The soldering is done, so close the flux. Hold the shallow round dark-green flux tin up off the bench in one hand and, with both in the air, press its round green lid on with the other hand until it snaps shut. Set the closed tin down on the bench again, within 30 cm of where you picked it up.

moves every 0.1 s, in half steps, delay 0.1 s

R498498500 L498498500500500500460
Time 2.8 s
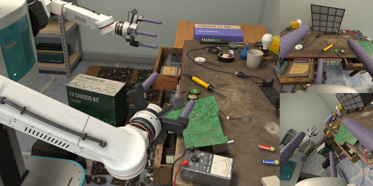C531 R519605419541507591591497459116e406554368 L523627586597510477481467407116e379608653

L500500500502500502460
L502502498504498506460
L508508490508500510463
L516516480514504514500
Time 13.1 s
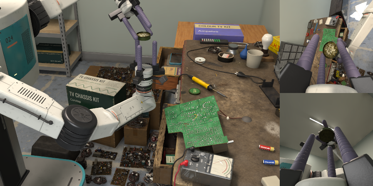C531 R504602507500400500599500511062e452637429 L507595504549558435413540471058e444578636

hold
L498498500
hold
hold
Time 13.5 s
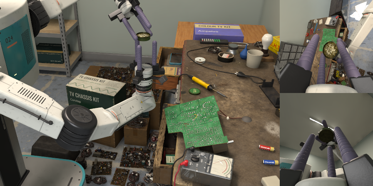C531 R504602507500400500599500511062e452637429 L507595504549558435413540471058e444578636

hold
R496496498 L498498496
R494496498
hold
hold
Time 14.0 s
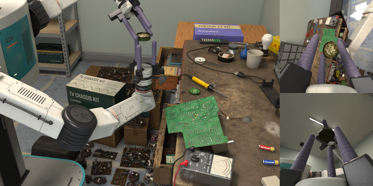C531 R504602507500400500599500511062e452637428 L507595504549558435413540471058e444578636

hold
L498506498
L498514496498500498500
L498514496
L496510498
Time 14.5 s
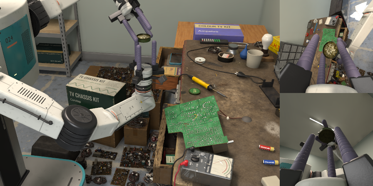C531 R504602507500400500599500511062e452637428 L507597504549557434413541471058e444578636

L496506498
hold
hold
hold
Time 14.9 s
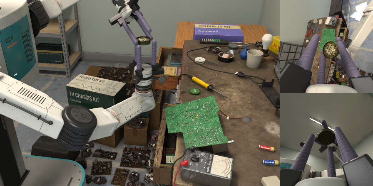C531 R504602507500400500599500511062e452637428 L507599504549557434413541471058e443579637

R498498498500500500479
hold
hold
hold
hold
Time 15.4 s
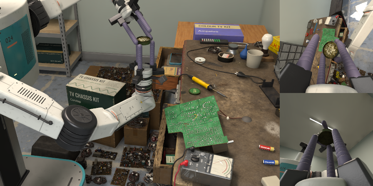C531 R504602507500400500599500511048e452637428 L507599504549557434413541471058e443579637

hold
R496498498500500500490 L498500498500500500515
hold
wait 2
L498490498
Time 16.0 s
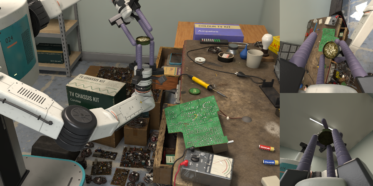C531 R504602507500400500599500511047e452637428 L507599504549557434413541471073e443579637

L498478498
L508468510500496500500
L528464532500488500500
L548476554502480500500
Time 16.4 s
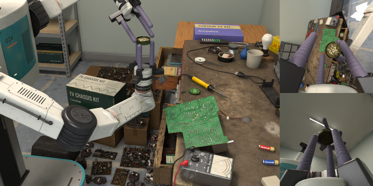C531 R504602507500400500599500511047e452637428 L508595504550557435414541470073e443578636

L565496571502474500500
L571520575500470500500
L565544571500472500500
L557566562500476500500
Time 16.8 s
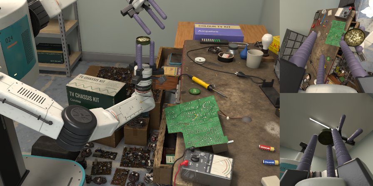C531 R504602507500400500599500511047e452637428 L519593517559557443419541457073e439579639

L546580552502480500500
L538588544502482498500
L534590540500484498500
L534592540500486500500e498536506
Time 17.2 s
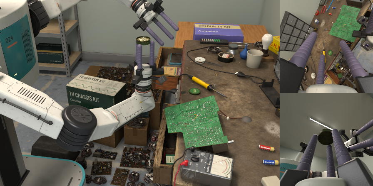C531 R504602507500400500599500511047e452637428 L533611531568558455429541443073e437585642

L534592540500486500500e502532502
L532594540500486500500
L532590538502488498500
L532592536502488500500
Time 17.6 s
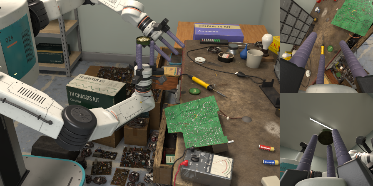C531 R504602507500400500599500511047e452637428 L541633540573558463435540436073e436591643

R498496498 L532592536500490500500
L528590534500492500500
L526584532500492500500
L520566524500494498500
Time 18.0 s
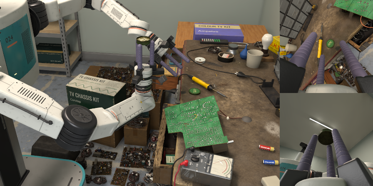C531 R504602507500400500599500511047e452637428 L548651548575558468439540432073e438596642

L512540516500496498500
L504520508
L500506502
L500500500
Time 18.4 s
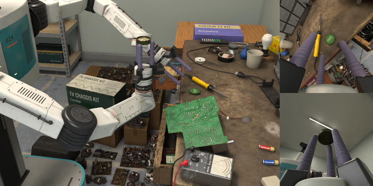C531 R504602507500400500599500511047e452637428 L552665553576558471442541429073e440599641

hold
hold
hold
L504500496
L514506492
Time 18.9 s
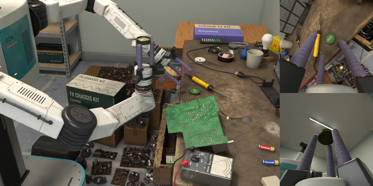C531 R504602507500400500599500511047e452637428 L552665553576558471442541429073e440599641

L528516486
L540524484502498500500e542516470
L546526482e544520466
L544524482
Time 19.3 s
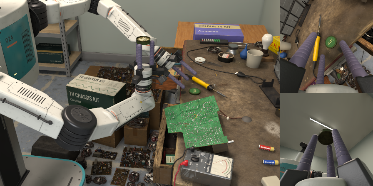C531 R504602507500400500599500511047e452637428 L558669550576558471442541429073e446601637

L532520486
L518520490
L510514494
L506508498
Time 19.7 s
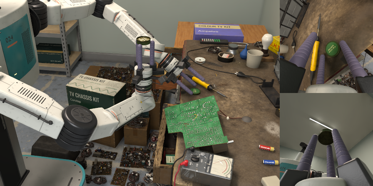C531 R504602507500400500599500511047e452637428 L566674548576558472443541429073e452603631

L502502496
L500502498
hold
L500502498
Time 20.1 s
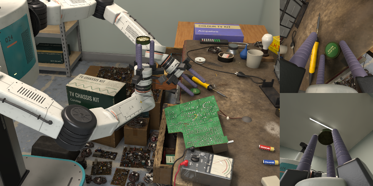C531 R504602507500400500599500511047e452637428 L567675547576558471443541429073e453604630

hold
hold
L500502498500500500490
L500502498500500500490
L500502498500500500482
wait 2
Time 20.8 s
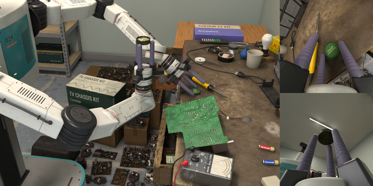C531 R504602507500400500599500511047e452637428 L567676547576558471442541429064e453604630

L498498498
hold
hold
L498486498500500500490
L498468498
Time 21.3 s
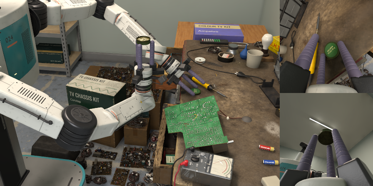C531 R504602507500400500599500511047e452637428 L567676547576558471442541429062e453604630

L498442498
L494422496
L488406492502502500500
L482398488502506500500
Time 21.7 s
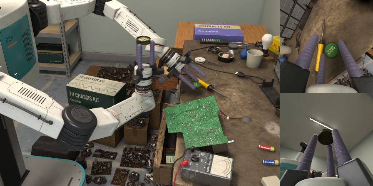C531 R504602507500400500599500511047e452637428 L567665547576558471442541429064e452599632

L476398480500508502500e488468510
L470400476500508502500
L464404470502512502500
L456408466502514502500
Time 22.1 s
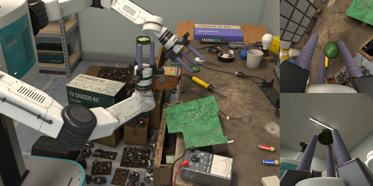C531 R504602507500400500599500511047e452637428 L563646544575559468439540432064e448591635

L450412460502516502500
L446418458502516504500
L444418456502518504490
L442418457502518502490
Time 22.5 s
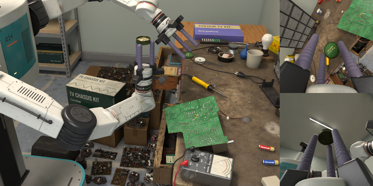C531 R504602507500400500599500511047e452637428 L553626536570560462432541439062e445584636

L442418457502518502490
L442418457502518504500
L444418454502518504500e506476488
L442420455502518504500e508478486
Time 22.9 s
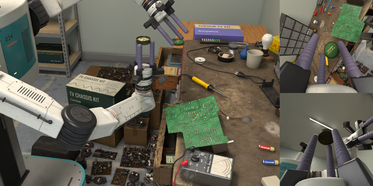C531 R504602507500400500599500511047e452637428 L541609527563562454424540450061e444578636

L438424453502518504500
L432432451502518504500
L423454443502520502500
L417476439502518502500
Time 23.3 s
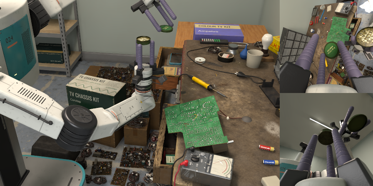C531 R504602507500400500599500511047e452637428 L526590516553565446416538463061e445572634

L419498441502516504500
L432512451500514502500
L458520468500508502500
L482520486500504502500
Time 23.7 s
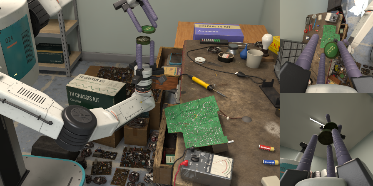C531 R504602507500400500599500511047e452637428 L511588505546566441411538473061e446568631

L494514496
hold
hold
hold
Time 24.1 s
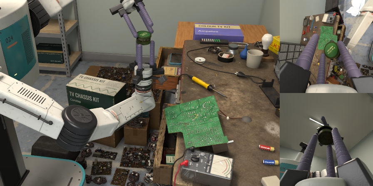C531 R504602507500400500599500511047e452637428 L507592502544567440410537475061e447569631

hold
L500506498500500498500
L500512498
L498512498
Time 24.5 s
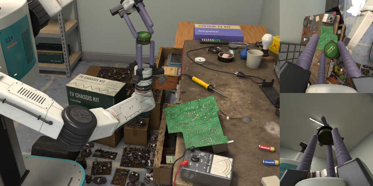C531 R504602507500400500599500511047e452637428 L507593502544566440411537475061e447569631

L496508500
L494504502
L494502502
L494500502
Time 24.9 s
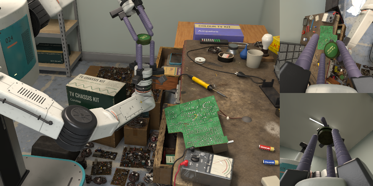C531 R504602507500400500599500511047e452637428 L507595503544566440411538475061e446570632

L494498504
L496498502496498496500
L496500502494498494500
L494500502492500494500
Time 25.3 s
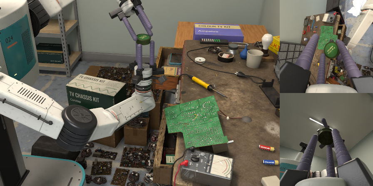C531 R504602507500400500599500511047e452637428 L507595504546564439412539474061e445571633

L496500500492500494500
L498502498494500494500
L498502496496500496500
hold
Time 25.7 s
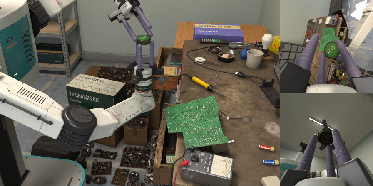C531 R504602507500400500599500511047e452637428 L506596504549558435413541471061e443574636

hold
L498508498500500500500
L498516496
L498520496
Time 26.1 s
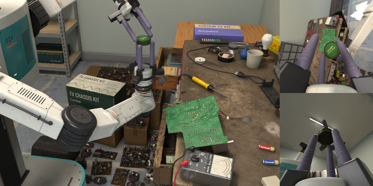C531 R504603507500400500599500511047e452638428 L507596504549557435414541471061e442575636

L500522494
L500524494
L500524494
L498524496
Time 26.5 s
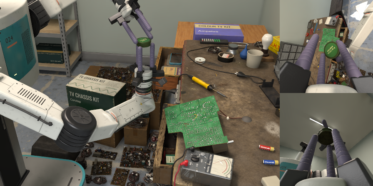C531 R504604507500400500599500511047e452638429 L507598503549557434414541471061e443576636

hold
R496478500
L500520494
hold
hold
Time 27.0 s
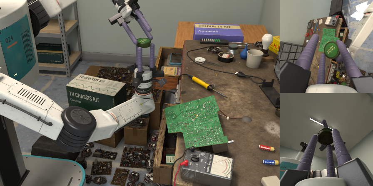C531 R504604507500400500599500511047e451639429 L507598503549557434414541471061e442576637

L498510496
L498500498
L496492498
L496490498
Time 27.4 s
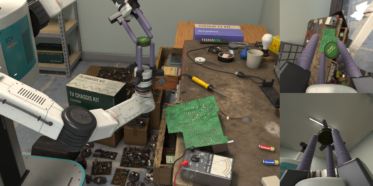C531 R504603507500400500599500511047e452638429 L507597504549557434414541471061e442576636

L498490498
L498492498
hold
hold
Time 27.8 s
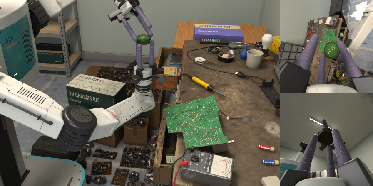C531 R504602507500400500599500511047e452637428 L507595504549558435413541471061e443575636

hold
L498500498
L498502498
L498502498
L498502498
hold
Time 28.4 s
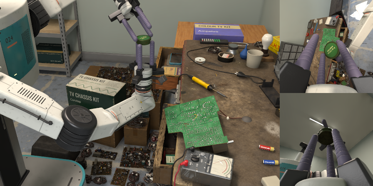C531 R504602507500400500599500511047e452637428 L507596504549558435413541471061e443575636

hold
hold
L498508496
L498516496
L500522496
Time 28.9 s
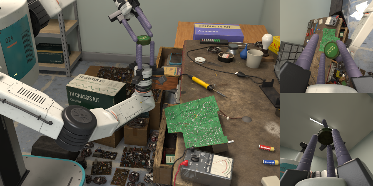C531 R504602507500400500599500511047e452638428 L507596504549558435414541471061e443575636

L500524496
L500526494
L500526494
L500524494
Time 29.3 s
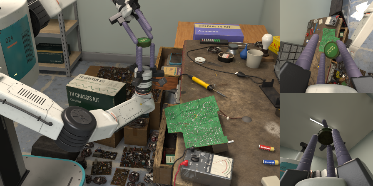C531 R504604507500400500599500511047e452639429 L507598503549557434414541471061e443576636

hold
L500522496
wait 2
L498510496
L498500498
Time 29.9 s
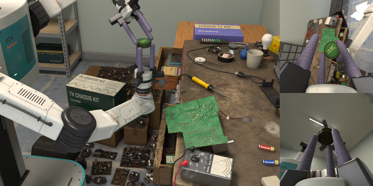C531 R504605507501400500599501511047e451639429 L507599503549557434414541471061e442576636

L496492498
L496488498
L498488498
L498490498
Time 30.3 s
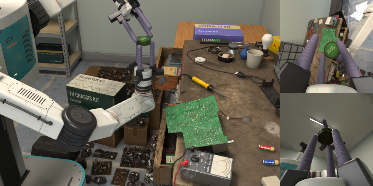C531 R504602507500400500599500511047e452638428 L507596504549558435413541471061e442575636

hold
hold
hold
L498500498
L498502498
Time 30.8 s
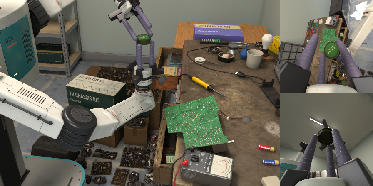C531 R504602507500400500599500511047e452637428 L507595504549558435413541471061e442574636

L498502498
L498502498
hold
hold
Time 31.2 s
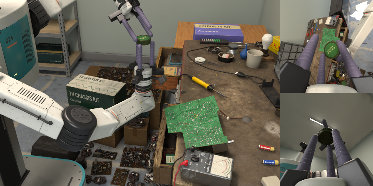C531 R504602507500400500599500511047e452637428 L507596504549558435413541471061e442574636

hold
L498510496
L500518496
L500524496
L500526494
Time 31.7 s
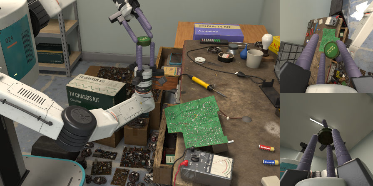C531 R504603507500400500599500511047e452638428 L507597504549557434414541471061e442575636

L498528494
L498528494
L500526494
L500526494
